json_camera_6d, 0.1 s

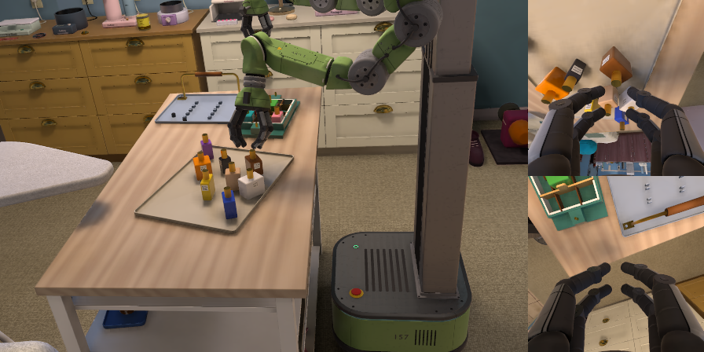R -22 -495 2008, 10 87 49, -88 -15 45, 14, tips 18 -15 146, 18 15 147, -18 15 146, -18 -15 146. L -41 -90 1511, -9 99 9, 92 12 -38, 31, tips 18 23 147, 18 -24 147, -18 -23 147, -18 23 147. Base. Camera 768, -9 -86 -49
{"right": {"position": [-0.022, -0.495, 2.008], "rotation": [-0.466, 0.475, -0.747, -0.879, -0.154, 0.450], "gripper": 0.014, "thumb": [0.018, -0.015, 0.146], "index": [0.018, 0.015, 0.147], "middle": [-0.018, 0.015, 0.146], "ring": [-0.018, -0.015, 0.146]}, "left": {"position": [-0.041, -0.090, 1.511], "rotation": [0.391, -0.048, 0.919, 0.916, 0.120, -0.384], "gripper": 0.031, "thumb": [0.018, 0.023, 0.147], "index": [0.018, -0.024, 0.147], "middle": [-0.018, -0.023, 0.147], "ring": [-0.018, 0.023, 0.147]}, "base": [0.000, 0.000, 0.000]}

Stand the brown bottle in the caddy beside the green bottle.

{"right": {"position": [-0.022, -0.495, 2.008], "rotation": [-0.466, 0.475, -0.747, -0.879, -0.154, 0.451], "gripper": 0.014, "thumb": [0.018, -0.014, 0.146], "index": [0.018, 0.015, 0.147], "middle": [-0.018, 0.014, 0.147], "ring": [-0.018, -0.015, 0.146]}, "left": {"position": [-0.040, -0.084, 1.514], "rotation": [0.391, -0.047, 0.919, 0.916, 0.120, -0.383], "gripper": 0.024, "thumb": [0.018, 0.017, 0.147], "index": [0.018, -0.018, 0.147], "middle": [-0.018, -0.017, 0.147], "ring": [-0.018, 0.017, 0.147]}, "base": [0.000, 0.000, 0.000]}
